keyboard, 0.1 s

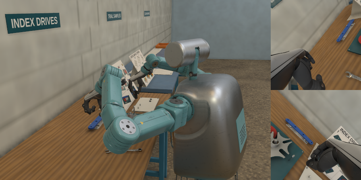R -7 484 1575, 0 100 1, -97 0 22, 12, tips 15 32 124, 24 57 126, 6 61 125. L -180 428 1052, 1 100 0, 88 -1 -48, 27, tips 16 -17 106, 16 -76 108, 6 -43 74. Base. Camera 632, -1 29 96, 100 2 0

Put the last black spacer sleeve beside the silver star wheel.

R> a3 f2 s19 x12 index -1 -2 0
